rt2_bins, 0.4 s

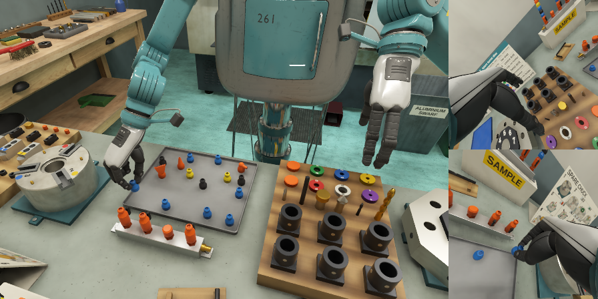R 493 -273 87, 0 0 -100, 92 -38 0, 1, tips 15 35 124, 16 58 126, 7 44 68. L 417 193 248, 0 0 -100, -100 0 0, 96, tips 15 12 123, 21 -106 124, 4 -106 125. Base. Camera 844 64 533, -74 -23 -63, -28 96 -2

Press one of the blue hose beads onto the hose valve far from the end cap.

0 176 137 148 128 128 128 254 128 128 128 128 128 128 128 128 126 128 128 128 128 128 128 0 128 128 128 128 128 128 128 128 128 128 128 128
